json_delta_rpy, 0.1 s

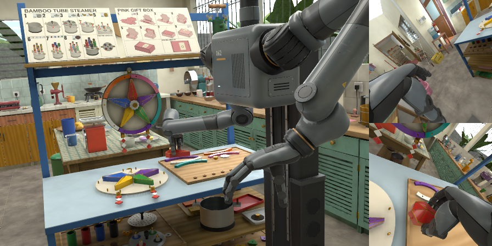R 103 -625 932, 0 0 -100, -57 -82 0, 41, tips 17 17 123, 26 76 124, 6 73 124, -13 42 57. L 300 368 1083, 18 -10 -98, -86 47 -20, 96, tips 17 13 122, 29 -106 123, 6 -107 125, -18 -107 121. Base. Camera 698 952 1381, -38 -91 -18, -92 40 -7

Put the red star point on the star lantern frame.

{"right": {"position": {"x": 8.6, "y": -2.4, "z": -0.1}, "rotation": {"roll": 0.2, "pitch": 0.1, "yaw": 4.2}, "grip": 0.27}}
